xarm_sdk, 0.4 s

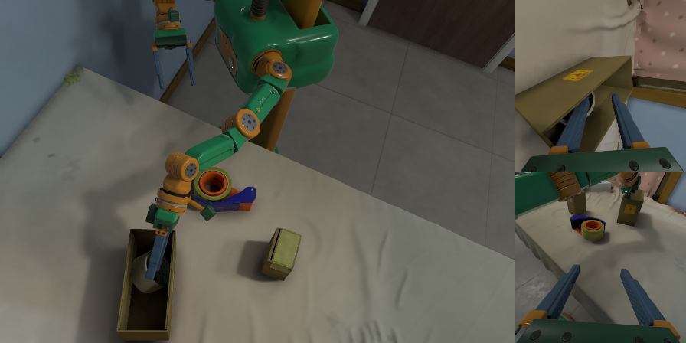R 317 89 129, 13 84 -53, 99 -15 0, 72. L 531 547 116, 50 62 -60, 34 49 80, 40. Camera 563 816 1014, -33 -39 -86, -90 41 15
right.set_servo_cartesian([317.2, 89.2, 128.7, -179.8, -57.9, 81.1])
right.set_gripper_position(765)
left.set_servo_cartesian([531.3, 547.5, 115.6, 127.0, 1.9, 142.6])
left.set_gripper_position(422)

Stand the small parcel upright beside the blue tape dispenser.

right.set_servo_cartesian([317.1, 89.4, 128.7, -179.8, -57.9, 81.1])
left.set_servo_cartesian([526.8, 542.1, 122.6, 127.1, 1.9, 142.6])
